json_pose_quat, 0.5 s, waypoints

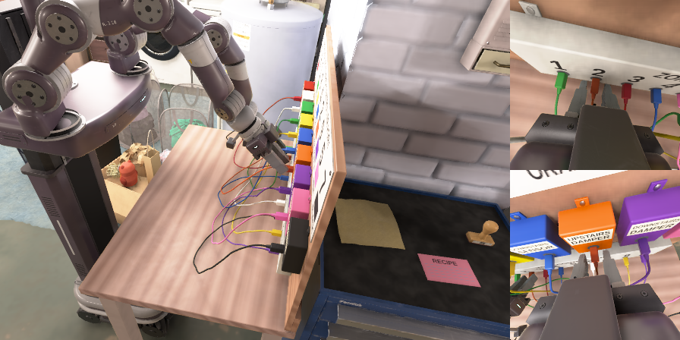R 615 -57 253, 71 0 -70, 0 -100 0, 30. L 618 226 88, 70 0 -71, 0 -100 0, 30. Base. Camera 607 -734 769, -8 77 -63, 98 17 8
{"right": {"position": [0.615, -0.057, 0.253], "rotation": [0.002, 0.923, 0.002, 0.385], "gripper": 0.030}, "left": {"position": [0.618, 0.226, 0.088], "rotation": [0.001, -0.925, 0.000, -0.381], "gripper": 0.030}, "base": [0.000, 0.000, 0.000]}

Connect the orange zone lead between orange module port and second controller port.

{"right": {"position": [0.594, -0.055, 0.258], "rotation": [0.005, 0.923, -0.005, 0.384]}, "left": {"position": [0.597, 0.227, 0.108], "rotation": [0.001, -0.924, 0.001, -0.382]}}
